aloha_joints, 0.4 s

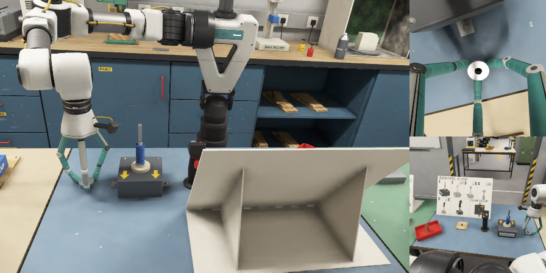R joints 112 66 -115 86 -83 81 -118, 549 -409 13, 0 0 -100, 71 -70 0, 32, tips 0 -22 198, 20 12 199, -19 11 199. Torso joints 292. Base. Camera 1224 -206 526, -87 12 -48, 9 99 8
[1.950, 1.159, -2.006, 1.502, -1.449, 1.418, -2.057, 0.18, 0.000, -0.022, 0.198, 0.020, 0.012, 0.199, -0.019, 0.011, 0.199, 0.292, 0.000, 0.000, 0.000]

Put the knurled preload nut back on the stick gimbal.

[1.983, 1.165, -1.984, 1.502, -1.435, 1.467, -2.072, 0.10, 0.000, -0.007, 0.194, 0.000, 0.000, 0.192, 0.001, -0.001, 0.191, 0.292, 0.000, 0.000, 0.000]
